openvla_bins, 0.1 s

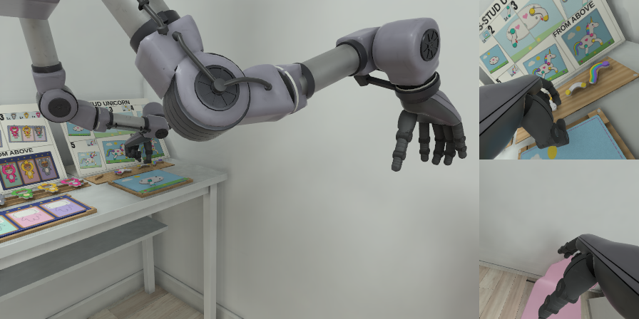R 326 2 608, -2 97 25, 83 -12 54, 96, tips 15 -12 123, 26 105 124, 5 106 125, -16 106 122, -40 102 103. L -375 15 1253, -1 97 25, 83 15 -54, 16, tips 15 -25 108, 23 -67 110, 5 -44 74, -11 -40 66, -27 -38 60. Base. Camera 1143, 2 -97 -25

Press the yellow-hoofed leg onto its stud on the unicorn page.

128 128 128 128 128 128 255 128 128 128 128 128 128 128 128 128 128 128 128 128 128 128 124 126 136 129 105 122 42 128 128 128 128 128 128 128 128 128 128 128 128 128 128 128 128 128 128
